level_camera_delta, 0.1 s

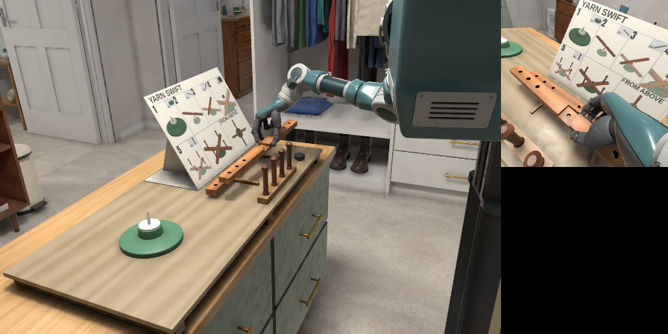R 33 494 1308, -4 94 -33, -98 3 21, 27, tips 23 26 126, 23 69 125, 3 67 126, -13 58 119, -21 38 54. Base. Camera 619, -2 40 91, 100 4 0

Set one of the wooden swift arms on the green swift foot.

R484449493498499501485t495525493i499487496m500500500r501491496l500500500 B500500500
